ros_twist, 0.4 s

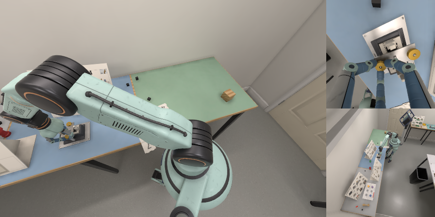R 568 178 76, -1 1 -100, -14 -99 0, 19, tips 0 -18 146, 15 9 145, -15 8 146. Base. Head -63 57. Camera 4 148 708, 25 -48 -84, -89 -46 0

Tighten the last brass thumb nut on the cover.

twist: {linear: {x: 0.000, y: 0.000, z: 0.000}, angular: {x: 0.00, y: 0.01, z: -1.97}}
gripper: {position: 0.005}
thumb: {thumb_x: 0.000, thumb_y: 0.000, thumb_z: 0.000}
index: {index_x: 0.000, index_y: 0.000, index_z: 0.000}
middle: {middle_x: 0.000, middle_y: 0.000, middle_z: 0.000}
cmd_vel: {linear: {x: 0.000, y: 0.000}, angular: {z: 0.000}}
head: {pan: 0.00, tilt: 0.00}
